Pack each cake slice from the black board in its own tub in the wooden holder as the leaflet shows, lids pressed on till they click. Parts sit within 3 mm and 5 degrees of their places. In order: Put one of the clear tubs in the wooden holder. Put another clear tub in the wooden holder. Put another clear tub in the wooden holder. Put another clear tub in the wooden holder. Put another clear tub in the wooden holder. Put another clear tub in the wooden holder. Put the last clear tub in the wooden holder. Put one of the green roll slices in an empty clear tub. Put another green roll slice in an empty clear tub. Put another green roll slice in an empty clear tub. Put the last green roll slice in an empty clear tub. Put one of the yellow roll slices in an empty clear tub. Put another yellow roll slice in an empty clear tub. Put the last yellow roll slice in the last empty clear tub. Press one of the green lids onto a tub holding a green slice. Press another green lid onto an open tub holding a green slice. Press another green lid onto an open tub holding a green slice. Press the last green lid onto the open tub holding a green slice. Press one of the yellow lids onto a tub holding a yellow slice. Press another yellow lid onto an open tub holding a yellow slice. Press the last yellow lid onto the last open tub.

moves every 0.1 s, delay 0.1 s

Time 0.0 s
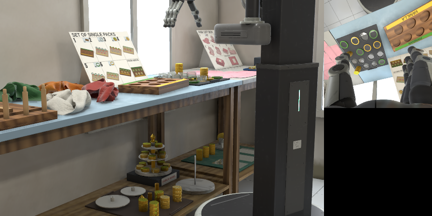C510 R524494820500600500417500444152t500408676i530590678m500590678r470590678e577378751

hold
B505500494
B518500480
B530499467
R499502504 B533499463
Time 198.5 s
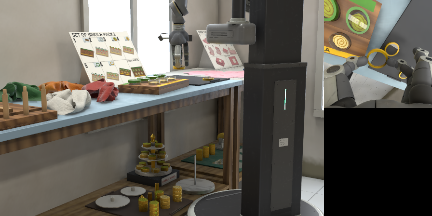C510 R515546809501600507514493599048t500461661i530601673m500533660r470601673e530395748

R483500455502505499500
R484502461501505499500
R487505469500503500500
R492508482500502500500
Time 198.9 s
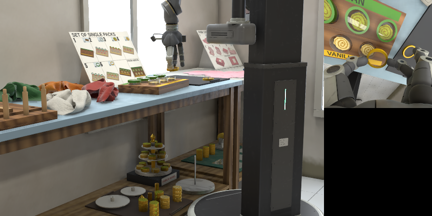C510 R508547791502599510521490597048t500461661i530601673m500533660r470601673e529396732

R497508492
R499505497499500500500
hold
hold
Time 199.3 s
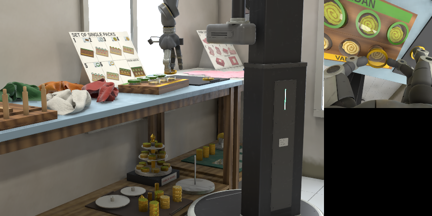C510 R506549787502600509523490597048t500461661i530601673m500533660r470601673e527398731

hold
hold
hold
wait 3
R499505499
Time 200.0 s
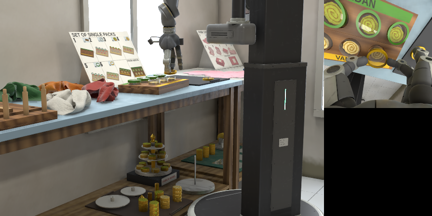C510 R506549787502600509523491597048t500461661i530601673m500533660r470601673e527398732

R499509498
R499508498
R500505499
R501503502
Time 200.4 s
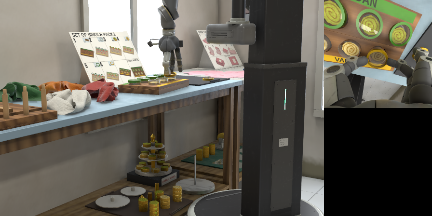C510 R506552786502600509522491597048t500461661i530601673m500533660r470601673e525399733

R501502504
R501503503496500501500
R501504502493500502500
R501505502491500502500
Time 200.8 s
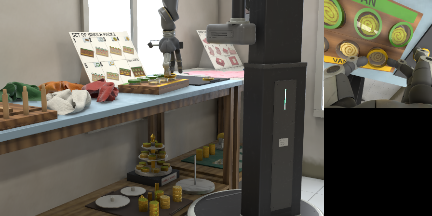C510 R506554787501600505523494597048t500461661i530601673m500533660r470601673e525399739

R500506501491500502500
R500508500
R500511499
R500513499
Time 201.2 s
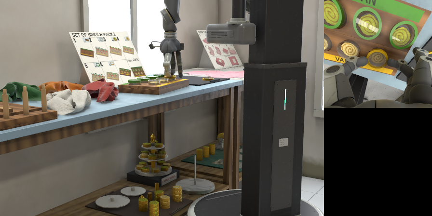C510 R506556788499600496523504597049t500461660i530601673m500533659r470601673e524400747

R500515499
hold
R500512499
R500506499
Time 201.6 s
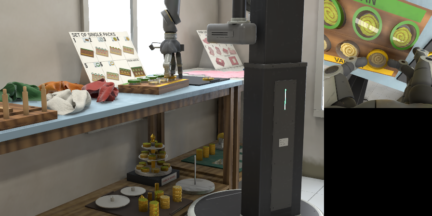C510 R506557788499600496523504597050t500461657i530601673m500534657r470601673e524400748

R500500500500501500500
R501497500500503500500
R501495500500504499500
hold
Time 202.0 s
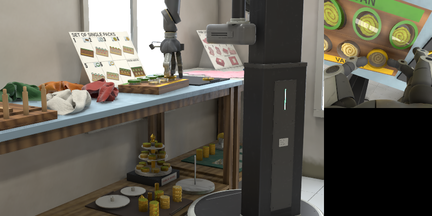C510 R506555788499600496526505597048t500461660i530601673m500533660r470601673e525399746

R500498500
hold
hold
hold
hold
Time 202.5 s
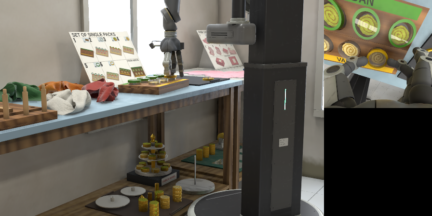C510 R506555788499600496527504596048t500462660i530601673m500533660r470601673e525399746

hold
R500501500t500502500m500496499
Rt500500499m500499500
R500501500t500498502m500502500
Rt500499502m500502501
Ri500502499m500503502r500502499
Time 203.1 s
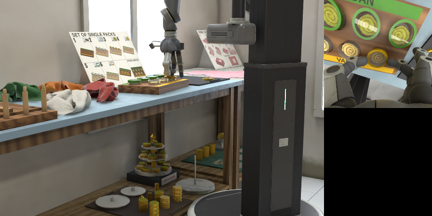C510 R506555788499600496527504596050t500460662i530601673m500534661r470601673e525399746

Rt500501499i500512493r500512493
Ri500516490r500516490
Ri500516489r500516489
Ri500512491r500512491
